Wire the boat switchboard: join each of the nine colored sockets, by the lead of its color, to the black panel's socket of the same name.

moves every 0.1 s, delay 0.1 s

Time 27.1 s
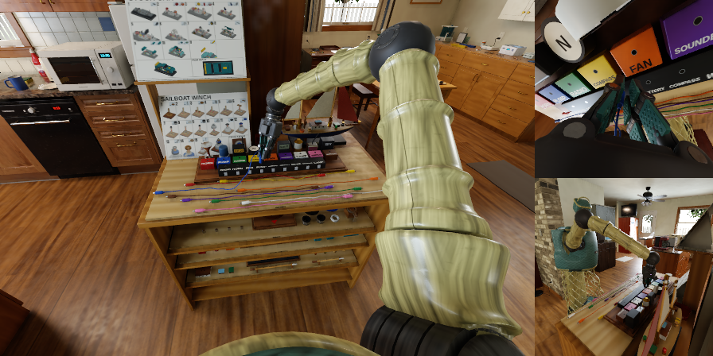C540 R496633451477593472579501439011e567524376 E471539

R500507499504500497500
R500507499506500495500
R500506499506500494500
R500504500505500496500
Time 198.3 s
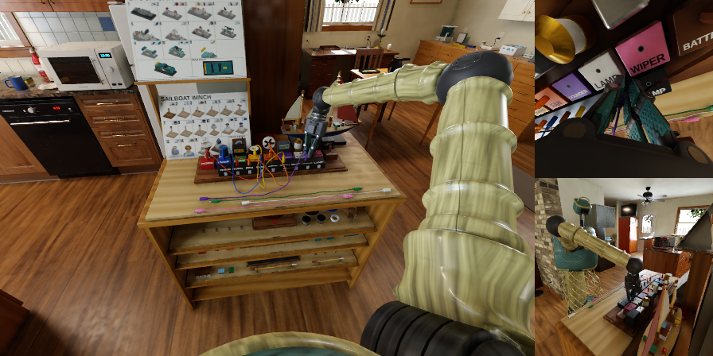C540 R545634456484596479580499440011e604534367 E471539

hold
hold
R499498500501500500510
R499499500501500500508
R500499500
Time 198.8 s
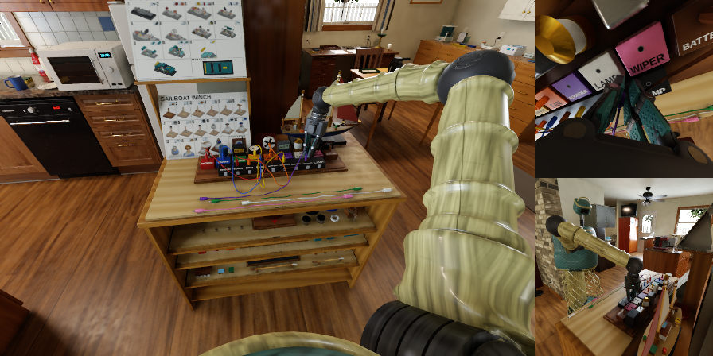C540 R545634456485597480580500440021e604534367 E471539

R500498500
R501490501
R503480503
R504467506
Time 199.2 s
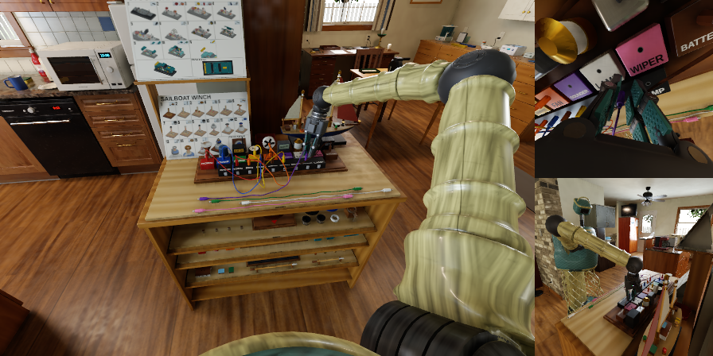C540 R546631457484597480580500440019e604533366 E471539

R505460507499501499500
R502463505496507497500
R497472500494512495500
R493481497492515495500e486492503
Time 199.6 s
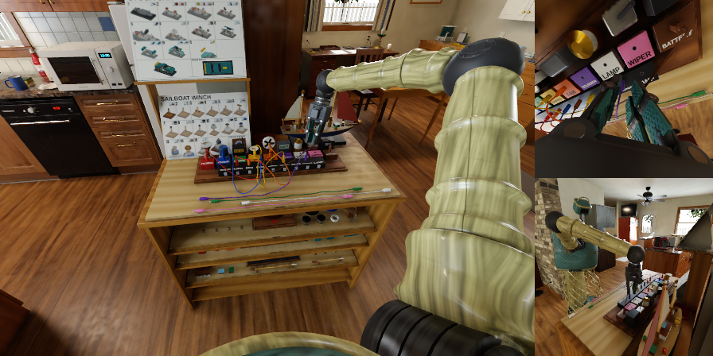C540 R547616460485596477575496434019e600527366 E471539

R492487495491516494500e485495505
R491492493491515494500
R489492492492515494500
R487492491492516494500
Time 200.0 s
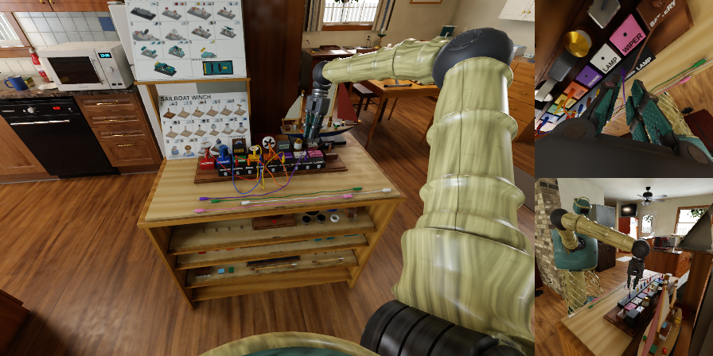C540 R544611457487594469557481420019e594524367 E471539

R487493489492516494500
R485494488492515495500
R483495487491515495500
R481496487491516494500
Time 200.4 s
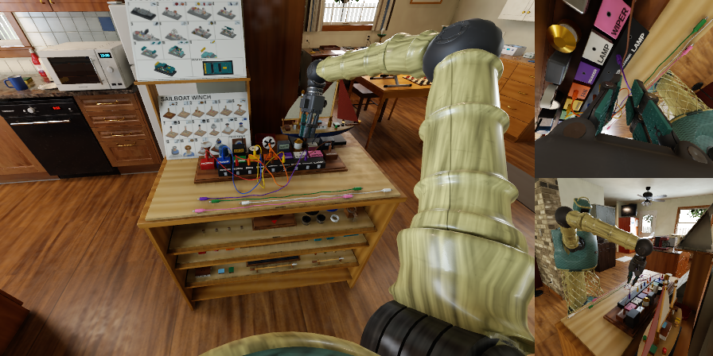C540 R539609453487592462538469413019e590522368 E471539

R480497486492516494500
R480497485492515495500
R480497484492515495503
R478499483492516495500
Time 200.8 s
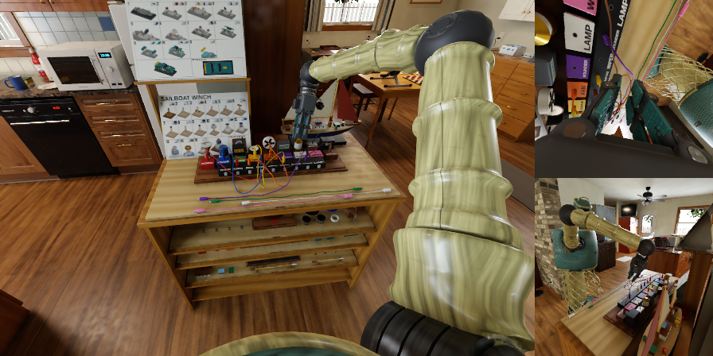C540 R531607448484588454514456411019e585519368 E471539

R476499483492516495505
R475499482491516495500
R475500482491515494500
R474501482492515494500
